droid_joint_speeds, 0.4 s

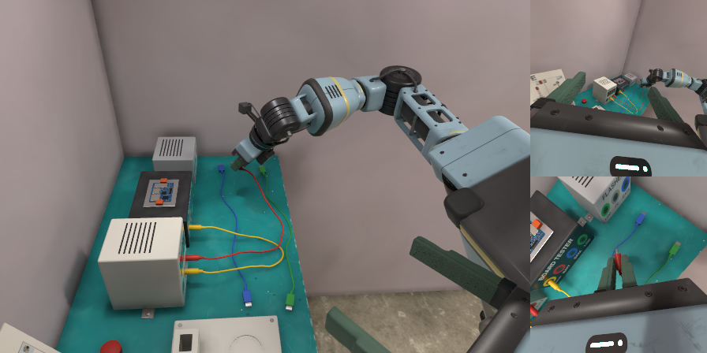R joints 89 99 -60 114 -118 72 69, 444 -611 895, 37 -41 -83, -72 -69 1, 11. L joints 120 43 -51 137 61 -48 -132, 418 10 1207, 48 -87 -7, -88 -48 -1, 110. Torso joints 334. Base. Camera 573 180 1469, -20 -77 -61, -98 21 5

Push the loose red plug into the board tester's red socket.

[-0.05, -0.16, 0.06, 0.08, 0.22, -0.41, -0.90, 1.00, 0.00, 0.00, 0.00, 0.00, 0.00, 0.00, 0.00, 0.00, 0.000, 0.000, 0.000, 0.000]
